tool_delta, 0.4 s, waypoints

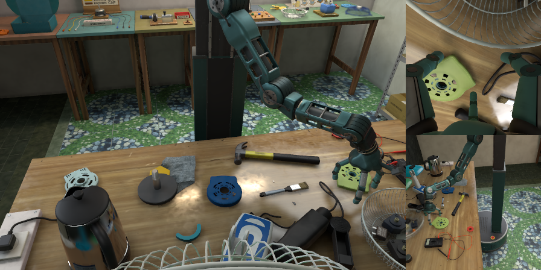R 503 729 707, -3 100 -9, -99 -4 -17, 120, tips 0 -70 152, 57 33 153, -60 35 153. Base. Camera 766, 0 59 81, 100 0 0

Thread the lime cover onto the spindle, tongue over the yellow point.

R434461487504490500528t500486500i516509500m487508500 B500500500
